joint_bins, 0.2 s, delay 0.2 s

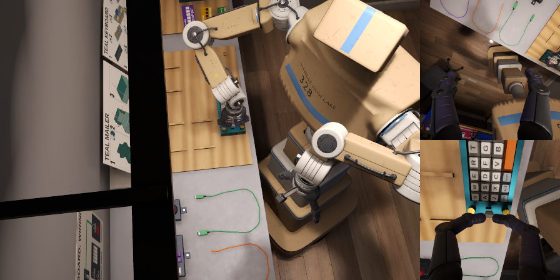R joints 72 34 -111 118 -69 -27 19, 249 -235 70, -1 0 -100, -89 46 1, 10, tips 0 -15 130, 0 11 131. L joints 143 22 -112 99 -84 47 -110, 353 208 472, 0 0 -100, 0 -100 0, 126, tips 0 75 146, 0 -74 147. Torso joints 622. Base. Camera 721 395 1633, -21 -37 -91, -83 56 -3

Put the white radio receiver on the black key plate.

126 128 128 125 130 127 125 0 128 128 128 128 128 128 128 128 128 128 128 128 128 255 128 128 128 128 128 128 128 128 128 128
